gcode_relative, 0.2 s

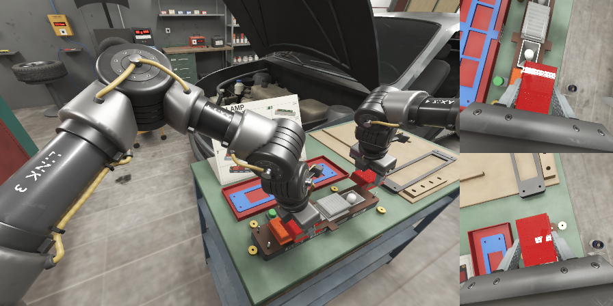R 668 -390 115, 21 -35 -91, -86 -51 0, 58. L 461 -137 115, 23 -37 -90, -85 -52 0, 58. Base. Camera 137 11 556, 80 10 -59, 12 -99 0

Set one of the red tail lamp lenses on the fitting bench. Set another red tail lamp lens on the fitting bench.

T1 G91 G1 X30.4 Y-33.2 Z-6.8 A-0.2 B-0.2 C0.2 S48.5
T2 G91 G1 X-42.1 Y32.2 Z0.4 A0.2 B0.1 C0.6 S48.3
